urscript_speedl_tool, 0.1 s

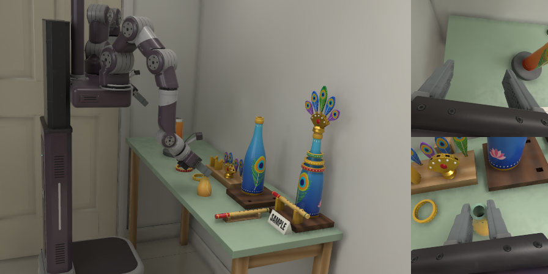R 41 560 1615, 69 64 34, 44 1 -90, 26. L -296 431 2296, 71 67 19, 27 -1 -96, 82. Base. Camera 1356, 2 25 97, 100 -7 0

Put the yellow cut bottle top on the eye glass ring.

speedl(in_tool([0.060, -0.003, -0.043, 0.00, 0.00, 0.00]), a=5) # right
rq_move(251) # right
speedl(in_tool([0.000, 0.000, 0.000, 0.00, 0.00, 0.00]), a=5) # left
rq_move(34) # left
set_base([0.000, 0.000, 0.00])
